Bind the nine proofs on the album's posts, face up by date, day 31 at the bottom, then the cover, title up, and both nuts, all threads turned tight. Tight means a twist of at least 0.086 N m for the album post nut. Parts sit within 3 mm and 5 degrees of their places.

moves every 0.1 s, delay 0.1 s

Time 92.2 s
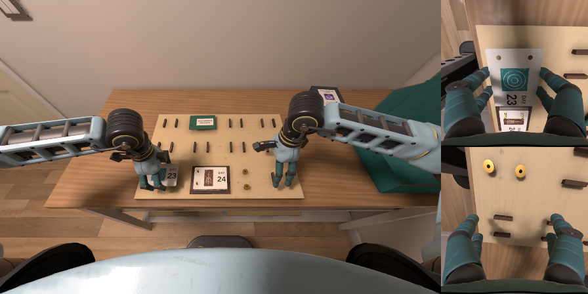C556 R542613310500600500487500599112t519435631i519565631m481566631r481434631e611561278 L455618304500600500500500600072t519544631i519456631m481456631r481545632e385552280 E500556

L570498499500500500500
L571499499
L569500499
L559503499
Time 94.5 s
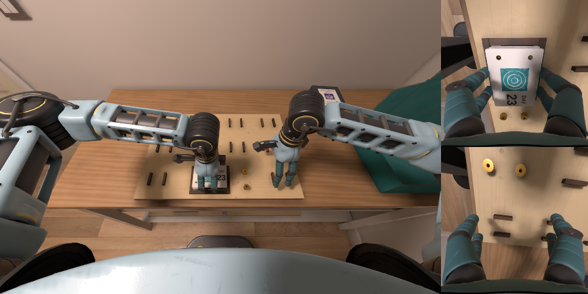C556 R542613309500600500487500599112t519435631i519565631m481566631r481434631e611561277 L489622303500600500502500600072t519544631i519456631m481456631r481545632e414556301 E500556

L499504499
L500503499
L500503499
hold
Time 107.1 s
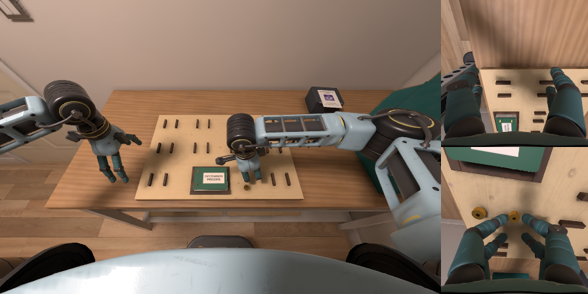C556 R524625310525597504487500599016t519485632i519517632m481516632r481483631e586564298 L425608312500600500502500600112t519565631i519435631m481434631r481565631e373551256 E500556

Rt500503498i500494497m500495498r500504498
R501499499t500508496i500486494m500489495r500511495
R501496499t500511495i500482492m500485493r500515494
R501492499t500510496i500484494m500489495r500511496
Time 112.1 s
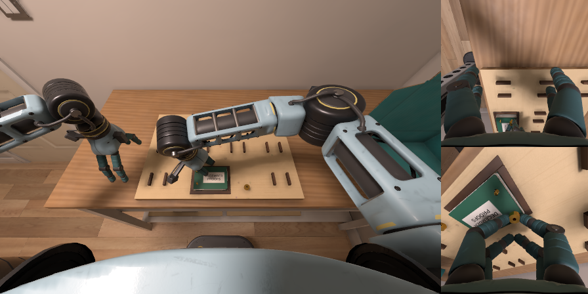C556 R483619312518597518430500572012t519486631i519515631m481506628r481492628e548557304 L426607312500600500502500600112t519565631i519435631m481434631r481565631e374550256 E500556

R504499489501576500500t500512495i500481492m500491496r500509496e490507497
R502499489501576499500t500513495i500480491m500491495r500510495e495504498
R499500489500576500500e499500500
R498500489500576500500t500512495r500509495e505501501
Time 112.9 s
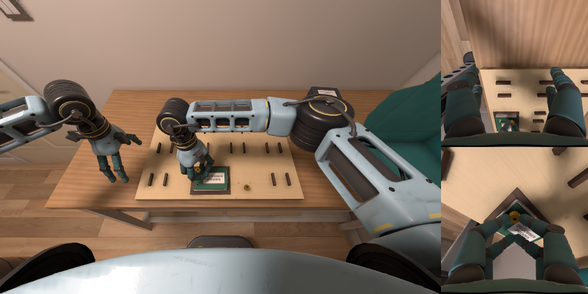C556 R482620305514597478584500554012t518487630i519515631m481505627r481493628e550561304 L426608312500600500502500600112t519565631i519435631m481434631r481565631e374550256 E500556

R491500498500576500500t500512495i500480490m500491495r500509495
R491499500500577500500i500479490m500490495r500510495
R492500502500577500500t500513495i500478490
R493499504500577500500m500489495
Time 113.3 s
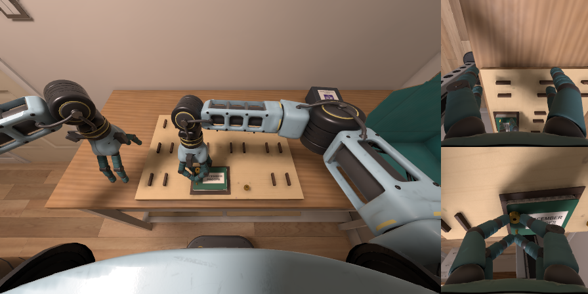C556 R478620304492597476595500469012t518487630i519514631m481505627r481494627e559564304 L426608311500600500502500600112t519565631i519435631m481434631r481565631e373551256 E500556

R494499506500576500500e520509497
R495499508500576500500e515509497
R497500509500576501500
R499500509500576501500t500512495i500480491m500491495
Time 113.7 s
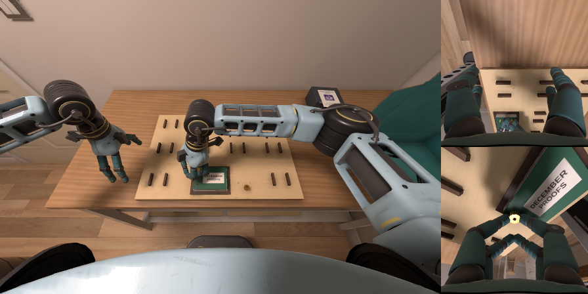C556 R475620307476597491536500407012t518487630i519514631m481505628r481493627e565566303 L426608311500600500502500600112t519565631i519435631m481434631r481565631e373551256 E500556

R502500509500576501500
R504500508500577500500r500509496
R506500507500577500500
R508499506500573500500
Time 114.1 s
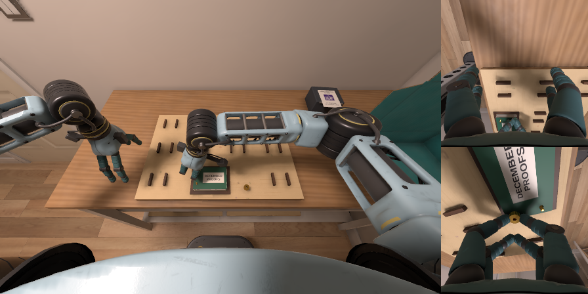C556 R476620311478597513451500413012t518487630i519514631m481505628r481493628e564568303 L425608312500600500502500600112t519565631i519435631m481434631r481565631e373551256 E500556

R506499503500552501500
R504499501500528501500
Ri500481492m500492496r500508496
Rt500508498i500486495m500497499r500503499
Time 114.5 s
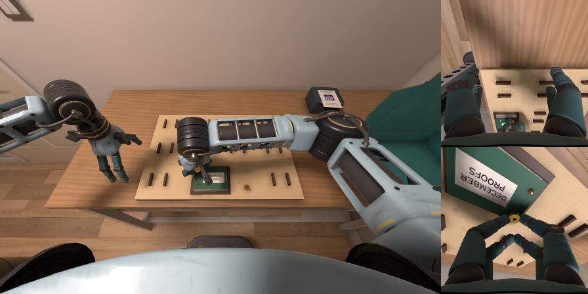C556 R477620313488597523412500453012t518487630i519514631m481505628r481493628e561570302 L426608312500600500502500600112t519565631i519435631m481434631r481565631e374551256 E500556

Rt500504499i500491497m500502501r500498501
hold
R501500499500501500500t500503499i500495498m500501500r500500499
Rt500501499i500499500m500499499r500501499
Rt500498500i500502500m500501500r500499500
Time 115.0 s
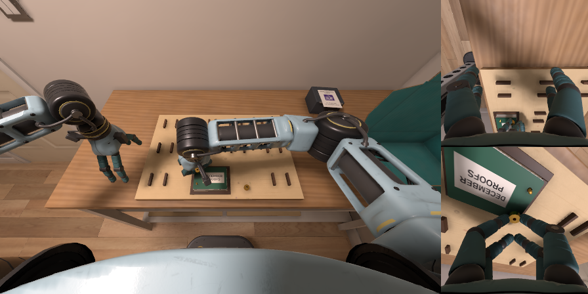C556 R477620313488597523411500454013t518486631i519515631m481507628r481492628e561570302 L426608312500600500502500600112t519565631i519435631m481434631r481565631e373551256 E500556

Rt500496500i500504500m500503500r500497500
R500498498500486500500t500493500i500507500m500510501r500492501
R497496496500463499500m500511502r500490502
R496495494499442499500t500497500i500503500m500510502r500491502
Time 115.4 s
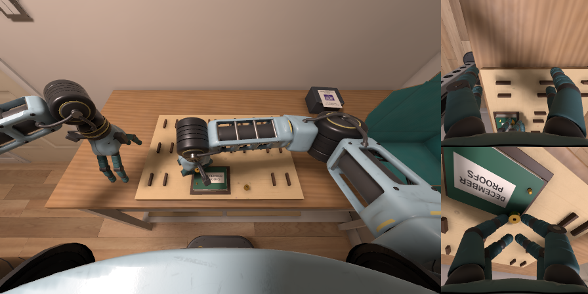C556 R477619312486597522415500448023t518480631i519520631m481512629r481487629e562569302 L426608312500600500502500600112t519565631i519435631m481434631r481565631e374551256 E500556

R495496492499430499500m500507502r500493502
R497498492499426499500m500505501
R498499490500425499500
R500499490500425499500
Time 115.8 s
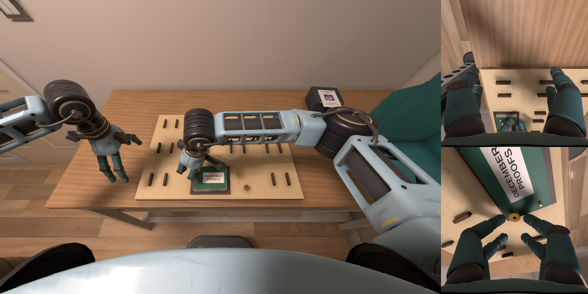C556 R475619310477597505477500403027t518479631i519522631m481520631r481480631e564566303 L426608312500600500502500600112t519565631i519435631m481434631r481565631e373551256 E500556

R502499489500425499500
R504499490500425499500
R506499491500425500500
R508500492501425500500
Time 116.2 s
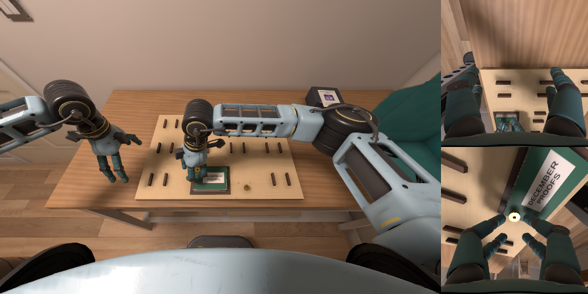C556 R476618306482598487559500420027t518479631i519522631m481521631r481479631e561565303 L426608312500600500502500600112t519565631i519435631m481434631r481565631e373551256 E500556

R509500494501424500500
R510500496502424500500
R511499498502425500500
R511499500502425500500
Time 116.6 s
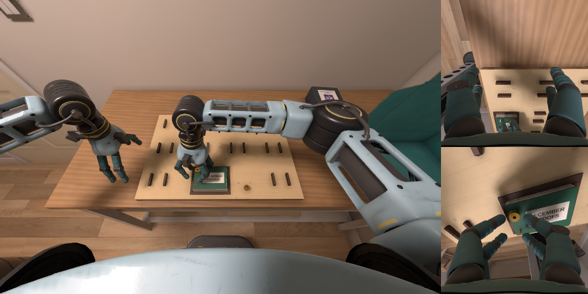C556 R479619304499598479600500494027t518479631i519522631m481521631r481479631e555562304 L426608311500600500502500600112t519565631i519435631m481434631r481565631e373551256 E500556

R511499502501425501500
R510500504501425501500
R508500506501425501500
R506500508501425501500
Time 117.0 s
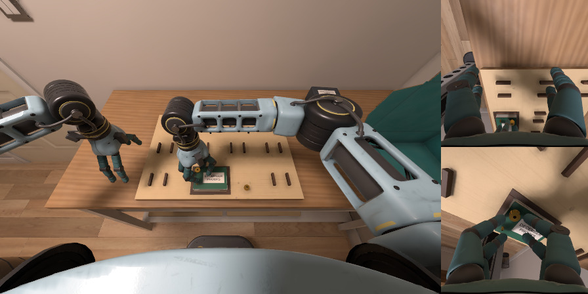C556 R483619306513598487569500573027t518479631i519522631m481521631r481479631e551559304 L426608312500600500502500600112t519565631i519435631m481434631r481565631e374551256 E500556

R505499508501425501500
R503499509500425501500
R501499509500425502500
R498501509499425501500
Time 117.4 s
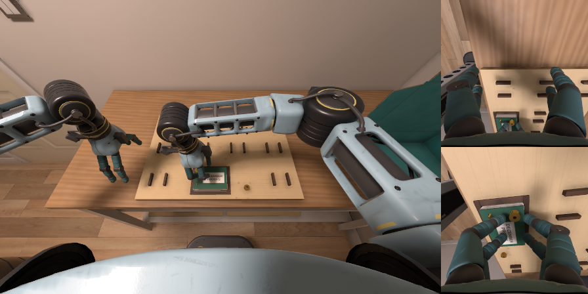C556 R484619309517598502488500599027t518479631i519522631m481521631r481479631e551555304 L426608312500600500502500600112t519565631i519435631m481434631r481565631e374551256 E500556

R496504508499425501500
R495504506499438501500
R497503503499461501500
hold
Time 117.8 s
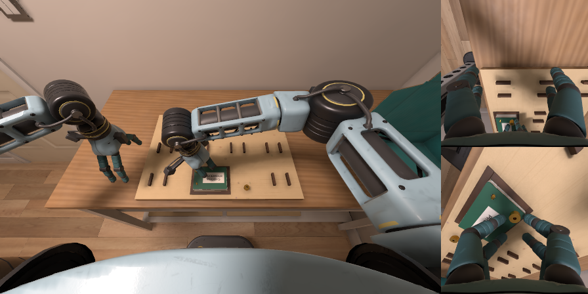C556 R482620312510599513420500560027t518479631i519522631m481521631r481479631e553554305 L426608312500600500502500600112t519565631i519435631m481434631r481565631e374551256 E500556

hold
hold
hold
R501500499501500500500t500505500i500494500m500496500r500504500
R501500499501499500500
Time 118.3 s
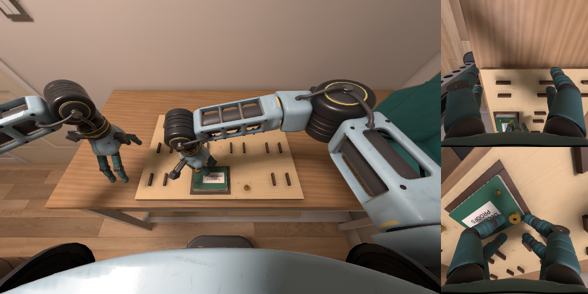C556 R482620312508599513416500553027t518479631i519522631m481521631r481479631e553554305 L426608312500600500502500600112t519565631i519435631m481434631r481565631e373551256 E500556

Rt500505500i500494500m500496500r500504500
R501499499500501500500t500505500i500494500m500496500r500504500
Rm500496500r500504500
R502500498500506500500i500499499m500496500r500504500
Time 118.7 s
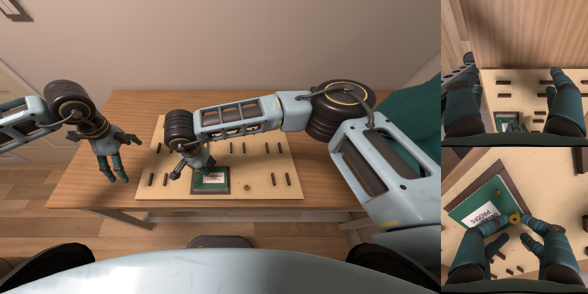C556 R482620312508599513415500553015t518485631i519516632m481517631r481484631e553553305 L426608312500600500502500600112t519565631i519435631m481434631r481565631e374551256 E500556

R504500496500525500500t500504498i500492497m500495498r500505498
R506500494500547500500t500511495i500482492m500486494r500514494
R506500492500565500500t500516493i500473487m500479489r500521489
R506500490500572500500t500514493i500474487m500483491r500517491
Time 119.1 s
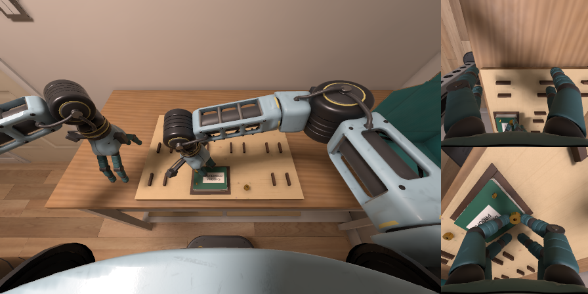C556 R483620311512599510437500578012t518487630i519515631m481508628r481493628e552555305 L426608312500600500502500600112t519565631i519435631m481434631r481565631e373551256 E500556

R504499489500575500500t500515494i500475488m500488494r500512494
R502499488500575500500t500514494i500476489m500489495e499513499
R499499489501575500500r500511495e501513499
R497500489501575500500i500477489e503513499
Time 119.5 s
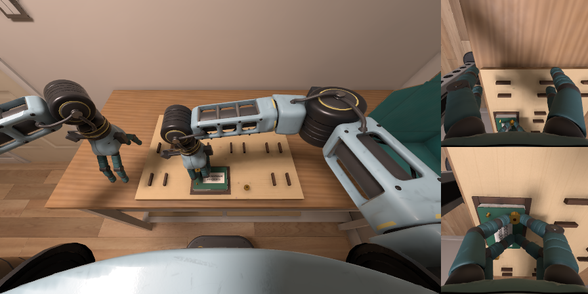C556 R484620308515599497518500598011t518487630i519514631m481506627r481495627e552559304 L426608311500600500502500600112t519565631i519435631m481434631r481565631e374551256 E500556

R495499491500575500500m500490495r500510495e504511499
R493500492500576500500t501513495i500478490e508512498
R492499494500576500500m500491495r500509495
R491500496500575500500t500512495i500479491m500491496r500509496
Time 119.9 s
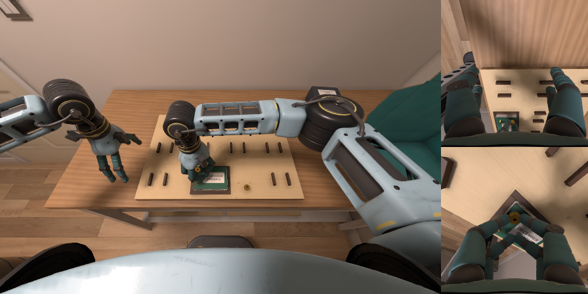C556 R482620305508599486587500549011t518487630i519514631m481506627r481495627e554563304 L426608312500600500502500600112t519565631i519435631m481434631r481565631e374550256 E500556

R490499499500575500500m500492496r500508496
R491500501500575500500i500480491
R491499503500575500500
R492499505500575500500
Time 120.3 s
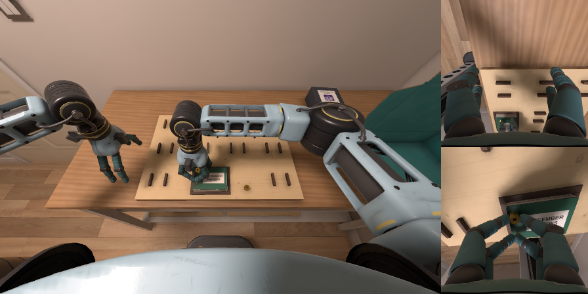C556 R478621305494599485593500464012t518487630i519514631m481506627r481494628e557565303 L426608312500600500502500600112t519565631i519435631m481434631r481565631e373551256 E500556

R494499507500575500500
R496499508500576500500t501511496m500493497r500507497
R498500509500576500500i500481492
R500500509501575500500
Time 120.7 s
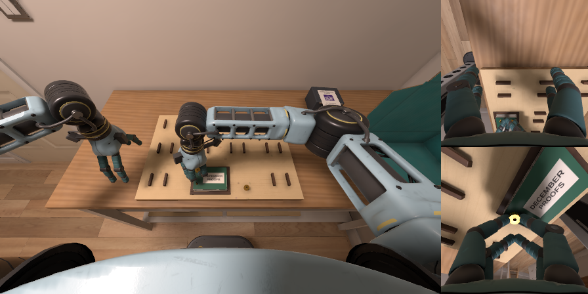C556 R475621307485599495533500405012t518486631i519515631m481506628r481494628e560567303 L426608312500600500502500600112t519565631i519435631m481434631r481565631e373551256 E500556

R502500509501575500500t500511496
R505499509500575500500
R507499508500576500500
R508499506500572500500t500510496i500482492m500494497r500506497
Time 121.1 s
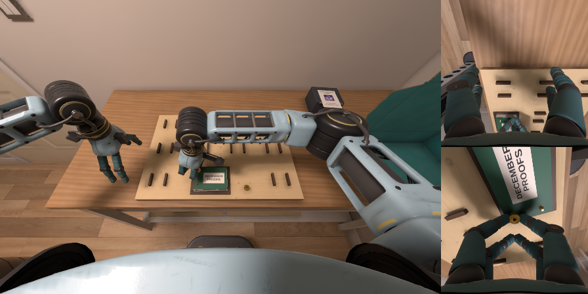C556 R476621311487599508449500414012t519486631i519515631m481506628r481494628e559569303 L426608312500600500502500600112t519565631i519435631m481434631r481565631e373551256 E500556

R506499503501551500500m500495497r500505497
R504499501501528500500i500483493m500495498
hold
R501499499500502500500
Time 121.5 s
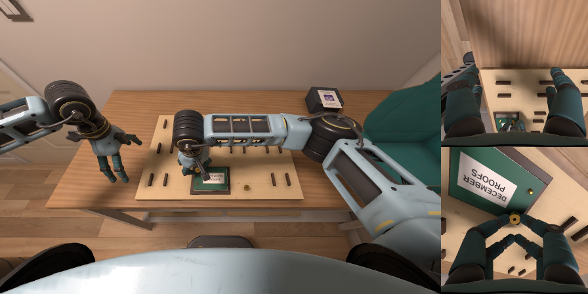C556 R478621313493599514411500455012t519486631i519515631m481506628r481494628e558570302 L426608312500600500502500600112t519565631i519435631m481434631r481565631e373551256 E500556

Rt500511496i500482492m500494497r500506497
hold
Rt500505498i500490497m500497499r500503499
R501500499500501500500t500500499i500501500m500501500r500499500
Rt500498500i500502500m500502500r500498500
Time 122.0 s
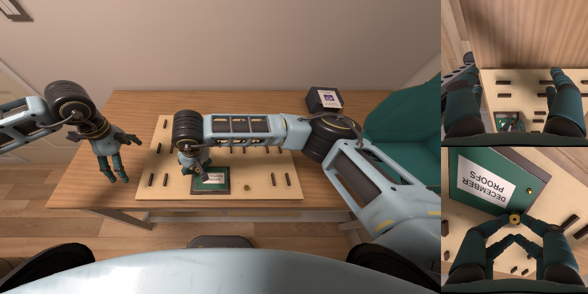C556 R478621313493599514411500455013t519486631i519515632m481507628r481493628e558570302 L426608312500600500502500600112t519565631i519435631m481434631r481565631e373551256 E500556

R501499499500500500500t500496500i500504500m500504500r500496500
R500498498500486500500t500493500i500506499m500509501r500492501
R497495496500463500500m500510502r500490502
R495494494500442501500t500497500m500510502r500490502
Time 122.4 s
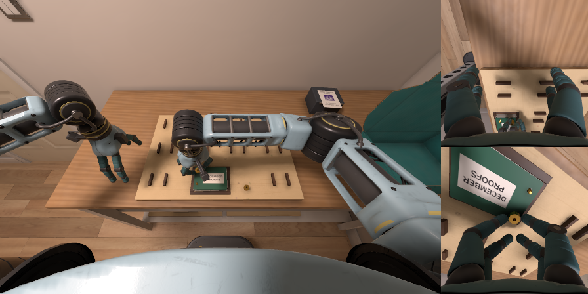C556 R477620312492599513418500443025t519479631i519520631m481514629r481487629e558569302 L426608312500600500502500600112t519565631i519435631m481434631r481565631e374551256 E500556

R495495491500430501500i500501500m500507502r500492502
R496498490500426501500
R498499489500425500500r500497501
R500499489500425500500
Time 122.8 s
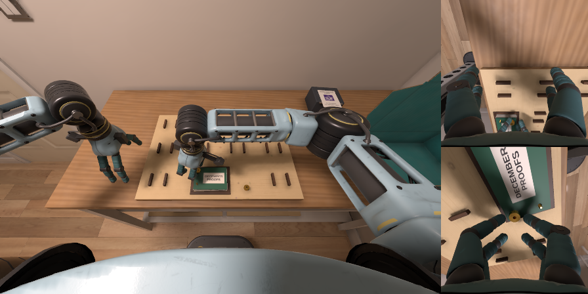C556 R475619309485599502486500401027t519479631i519522631m481520631r481480630e560567303 L426608312500600500502500600112t519565631i519435631m481434631r481565631e373551256 E500556

R502499489500425500500
R505499489500425500500m500501500
R507500490500425500500
R509500492500425500500
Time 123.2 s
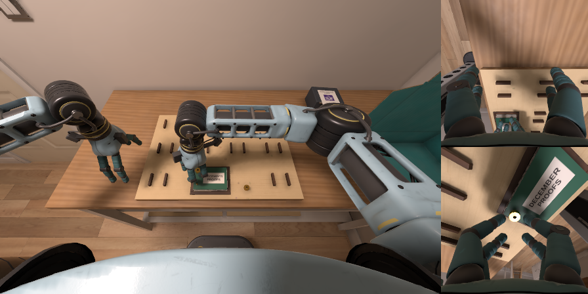C556 R476619306489599490567500426027t519479631i519522631m481521631r481479631e559565303 L426608312500600500502500600112t519565631i519435631m481434631r481565631e373551256 E500556

R510500494499425500500
R511499496499425500500
R511499498499425500500
R511499500500425501500
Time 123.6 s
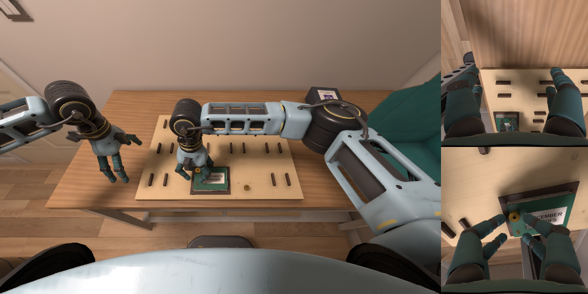C556 R480619304501599484600500503027t519479631i519522631m481521631r481479631e555562304 L426608312500600500502500600112t519565631i519435631m481434631r481565631e373551256 E500556

R511499502500425501500
R510499505500425501500
R509500506500425500500
R507500508500425500500
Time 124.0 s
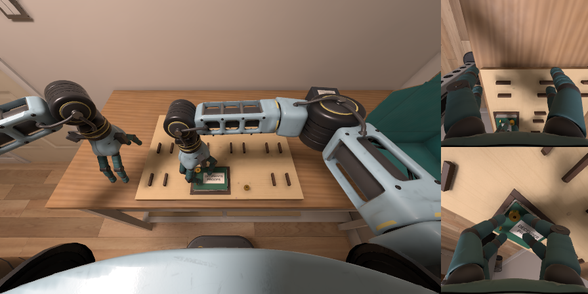C556 R483619306512599490562500579027t519479631i519522631m481521631r481479631e553559304 L426608312500600500502500600112t519565631i519435631m481434631r481565631e373551256 E500556

R505499509500425500500
R502499510500425500500
R500499510500425500500
R498501509500425500500
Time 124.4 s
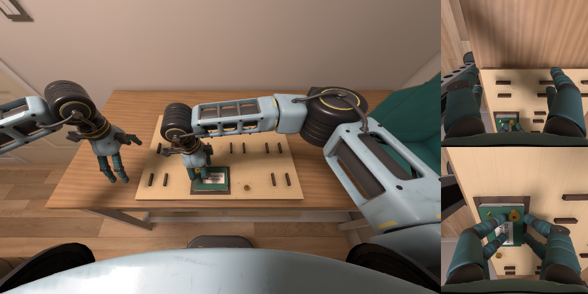C556 R484619310515599503479500598027t519479631i519522631m481521631r481479631e552556305 L426608312500600500502500600112t519565631i519435631m481434631r481565631e374551256 E500556

R496503507500425500500
R496504505500438500500
R497503503500461500500
R499501501
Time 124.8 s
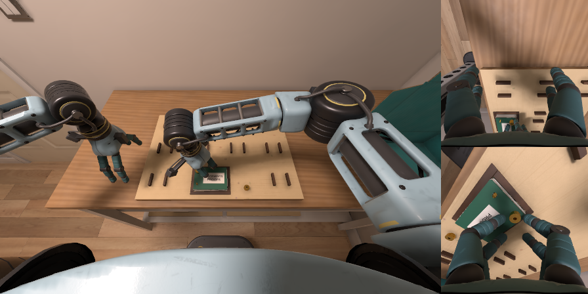C556 R482620312509599512419500558027t519479631i519522631m481521631r481479631e553554305 L426608312500600500502500600112t519565631i519435631m481434631r481565631e373551256 E500556

hold
hold
hold
R501499499501499500500t500504500i500495500m500496500r500504500
hold
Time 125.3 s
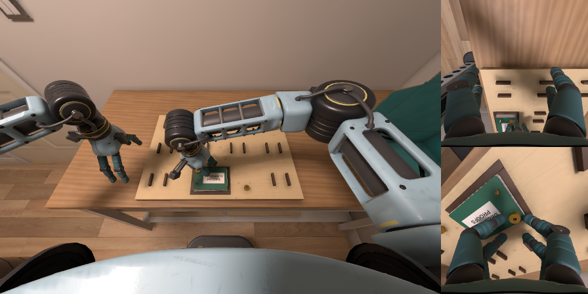C556 R482621312509599513416500555025t519479631i519521631m481521631r481479631e553554305 L426608312500600500502500600112t519565631i519435631m481434631r481565631e373551256 E500556

Rt500504500i500495500
R501500498500501500500t500504500i500495500m500496500r500504500
Rt500504500i500495500m500496500r500504500
R502500498500506500500t500504500i500499500m500496500r500504500
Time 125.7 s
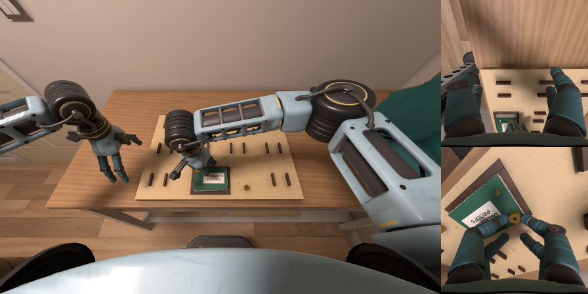C556 R482620312509599513416500555015t519485631i519516631m481516631r481484631e553554305 L426608312500600500502500600112t519565631i519435631m481434631r481565631e374551256 E500556

R504500497500525500500t499500500i500498499m500499500r500501500e498509499
R506500494500548500500t500506497i500487494m500490496r500510496e496511499
R506500492500565500500t500513494i500476489m500481491r500519491
R505500490500573500500t501517492i500471485m500476487r500524487
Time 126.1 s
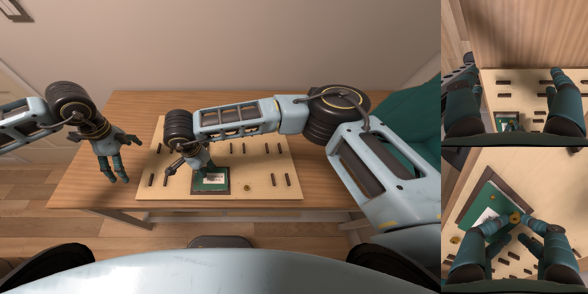C556 R483621311513599508447500585012t518486630i519514630m481508628r481493628e552556305 L426608312500600500502500600112t519565631i519435631m481434631r481565631e373551256 E500556

R503499489500575500500m500482490
R500499488501576500500t500518492i500473486
R498500489501576500500r500516491
R495499490501576500500i500474487
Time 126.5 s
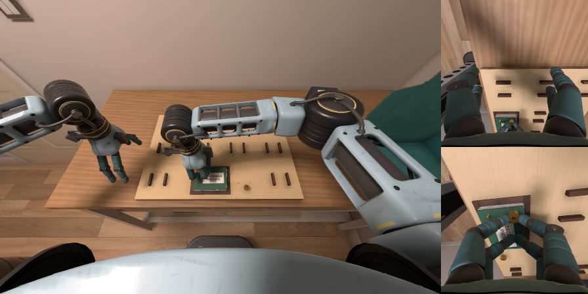C556 R484620307515599495531500595010t518486630i519513630m481506627r481495627e551560304 L426608312500600500502500600112t519565631i519435631m481434631r481565631e373551256 E500556

R494500492500576500500t500517492
R492499493500576500500
R491500495500576501500
R490500497501576500500t501516493i500474487m500485492r500515492
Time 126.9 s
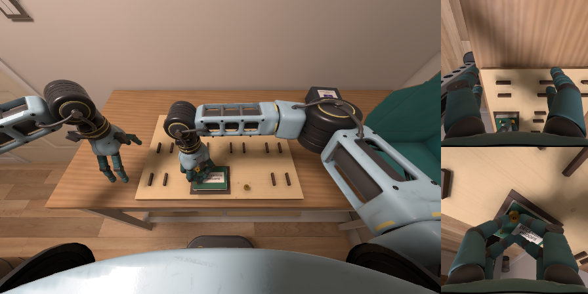C556 R481620304506599485593500536010t518487630i519513631m481506627r481495627e554563304 L426608312500600500502500600112t519565631i519435631m481434631r481565631e373551256 E500556

R490500500501576500500
R491500502500576500500
R492500505500576501500
R493500506500576501500e510510498
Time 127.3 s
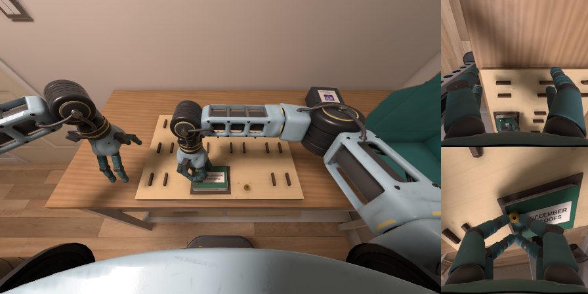C556 R477620305493599486587500451011t519486630i519513631m481506627r481495627e558565304 L426608312500600500502500600112t519565631i519435631m481434631r481565631e374551256 E500556

R495500508500576500500t500516493i499476487m500486492r500514492
R497500509500576500500
R499499511501576500500i499476488m500486493
R501499510501576500500t500515494r500513493
